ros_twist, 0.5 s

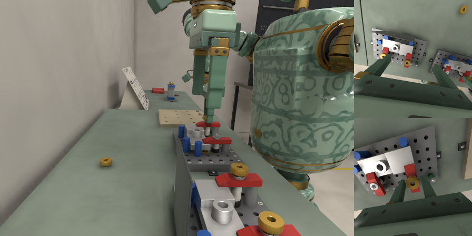R 327 -25 80, 0 0 -100, 0 -100 0, 40. L 429 335 216, -1 -1 -100, 1 -100 1, 110. Base. Camera 514 704 269, -10 -96 -25, -99 9 6

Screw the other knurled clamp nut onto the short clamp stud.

right_twist: {linear: {x: 0.035, y: -0.064, z: 0.105}, angular: {x: 0.00, y: 0.00, z: 0.00}}
right_gripper: {position: 0.040}
left_twist: {linear: {x: 0.166, y: -0.147, z: -0.128}, angular: {x: 0.00, y: 0.01, z: 0.18}}
left_gripper: {position: 0.042}
cmd_vel: {linear: {x: 0.000, y: 0.000}, angular: {z: 0.000}}
